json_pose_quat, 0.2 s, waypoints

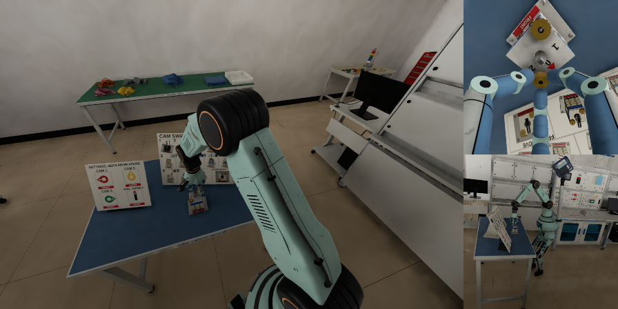R 499 54 111, 1 0 -100, 100 -4 1, 20, tips 0 -18 146, 15 8 147, -16 9 147. Base. Camera 41 164 748, 61 -41 -68, -56 -83 0
{"arm": {"position": [0.499, 0.054, 0.111], "rotation": [0.003, 0.721, 0.693, 0.002], "gripper": 0.020, "thumb": [0.000, -0.018, 0.146], "index": [0.015, 0.008, 0.147], "middle": [-0.016, 0.009, 0.147]}, "base": [0.000, 0.000, 0.000]}

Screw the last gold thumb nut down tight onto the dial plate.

{"arm": {"position": [0.499, 0.053, 0.116], "rotation": [0.002, 0.607, 0.795, 0.003], "gripper": 0.011, "thumb": [0.000, -0.014, 0.146], "index": [0.011, 0.007, 0.146], "middle": [-0.012, 0.007, 0.146]}}
